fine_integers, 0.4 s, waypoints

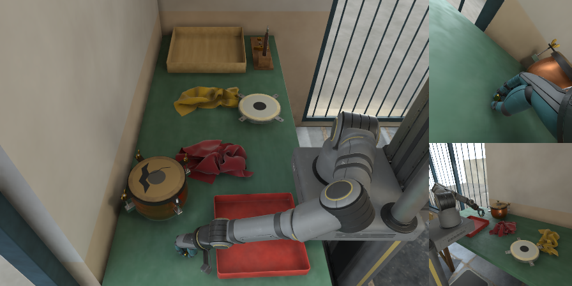R 510 183 12, 0 0 -100, 92 -39 0, 5, tips 13 30 104, 18 46 105, 3 49 105. Base. Camera 418 604 945, 1 -69 -73, -100 -1 0
51042,18304,1231,26209,17273,13,519,1280,2971,10380,1792,4623,10498,270,4877,10526,0,0,0

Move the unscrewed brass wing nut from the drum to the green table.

51043,18294,1238,26172,17327,-10,933,1294,2701,10397,1792,4866,10460,296,5174,10548,49,13,0
